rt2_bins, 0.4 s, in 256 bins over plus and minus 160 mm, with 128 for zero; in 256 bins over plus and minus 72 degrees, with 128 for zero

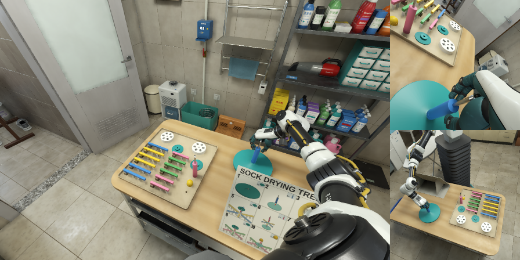R 405 -613 141, 0 0 -100, 90 43 0, 27, tips 14 26 124, 24 68 125, 6 68 125, -10 41 65, -22 39 59. Base. Head -30 42. Camera 63 -49 790, 64 -37 -67, -50 -87 0

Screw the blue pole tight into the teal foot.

0 129 129 127 129 127 139 183 128 128 128 128 128 128 128 128 128 128 127 128 128 128 128 128 128 128 128 128
